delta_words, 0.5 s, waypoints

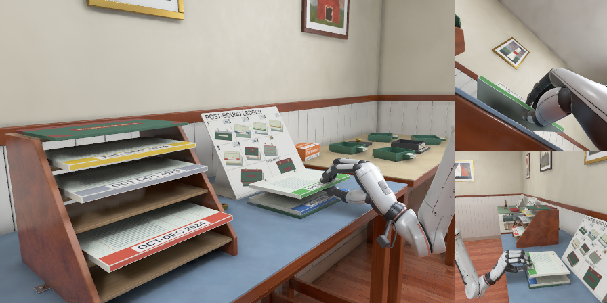R 279 275 1013, -69 10 72, -7 -100 6, 4, tips 19 39 179, 29 64 169, 7 64 164, -16 68 165, -39 81 155. Base. Camera 351, 0 18 98, 100 2 0

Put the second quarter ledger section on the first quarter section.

R left 2 down 12 away 2 tipnear 2 tipright 2 close 4t502529492i500492495m500489492r500500500 B500500500
